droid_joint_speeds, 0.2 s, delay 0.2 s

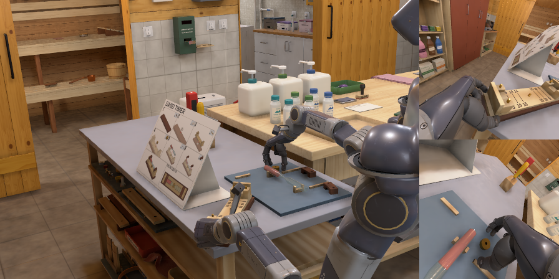R joints 46 68 -25 26 33 -56 -18, 624 -606 834, 0 1 -100, 93 -36 0, 58, tips 15 9 125, 24 82 126, 7 81 126, -10 40 66, -21 39 59. L joints 8 25 -42 84 16 -43 64, 572 -72 827, 15 -75 -64, -98 -20 0, 35, tips 15 -13 124, 16 -80 125, 6 -45 63, -10 -42 56, -22 -42 51. Torso joints 526. Base. Camera -52 979 1494, 49 -82 -31, -86 -50 -5

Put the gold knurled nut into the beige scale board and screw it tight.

[0.00, 0.00, 0.00, -0.01, 0.00, 0.00, 0.00, 0.52, 0.000, 0.000, 0.000, 0.000, -0.016, 0.000, 0.000, -0.018, 0.000, 0.000, 0.000, 0.000, 0.000, 0.000, 0.000, 0.00, 0.00, 0.00, 0.00, 0.00, 0.00, 0.00, 0.79, 0.000, 0.000, 0.000, 0.000, 0.000, 0.000, 0.000, 0.000, 0.000, 0.000, 0.000, 0.000, 0.000, 0.000, 0.000, 0.000, 0.000, 0.000, 0.00]
